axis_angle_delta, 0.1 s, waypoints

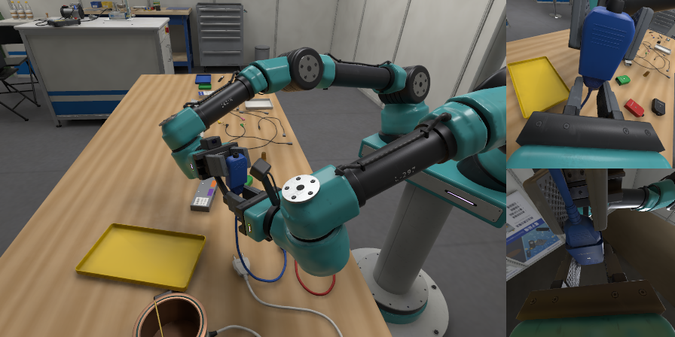R 810 -90 1036, 0 91 42, -100 0 0, 40. L 809 -69 961, 8 -98 -19, -100 -9 0, 25. Camera 1054 299 1324, -50 -67 -55, -81 59 2

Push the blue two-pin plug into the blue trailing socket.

right position: 0.0 -0.1 -0.7; rotation: -1.00 0.07 -0.05 1.0; gripper: 0.1
left position: 0.0 -0.1 0.3; rotation: -0.41 -0.11 -0.91 0.9; gripper: 0.0
